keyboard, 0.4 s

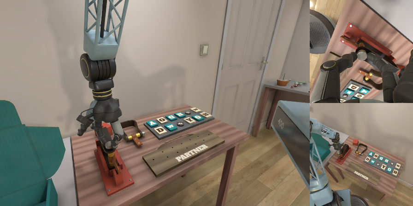R -176 343 464, -1 100 0, -87 -1 50, 23, tips 0 -23 176, 30 126 156, 0 24 181, -30 125 157. Camera 497, -1 38 93, 100 2 0

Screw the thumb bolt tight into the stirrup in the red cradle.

> d1 s1 e45 x15
